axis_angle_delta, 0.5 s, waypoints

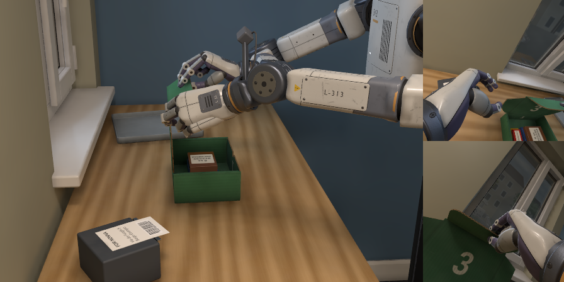R 601 -10 253, 85 2 -53, 53 1 85, 0, tips 15 40 123, 23 51 125, 6 51 125, -10 41 58, -21 40 52. L 604 245 254, 24 -79 -57, -96 -29 0, 34, tips 15 -22 124, 24 -71 126, 6 -71 125, -10 -40 66, -22 -39 59. Base. Camera 620 1270 579, -6 -94 -35, -100 7 0

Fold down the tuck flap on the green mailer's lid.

right position: 1.4 0.0 -4.3; rotation: 0.01 -1.00 -0.03 11.7; thumb: 0.5 3.1 -1.7; index: -0.5 -1.8 -0.9; middle: -0.1 -1.7 -1.0; ring: -0.1 0.1 -0.1; little: 0.0 0.0 0.0
left position: 0.3 0.0 -0.2; rotation: -0.21 0.98 -0.03 0.2; thumb: 0.0 0.1 0.0; middle: 0.0 0.0 0.0; ring: 0.0 0.0 0.0; little: 0.0 0.0 0.0
base: 0.0 0.0 0.0
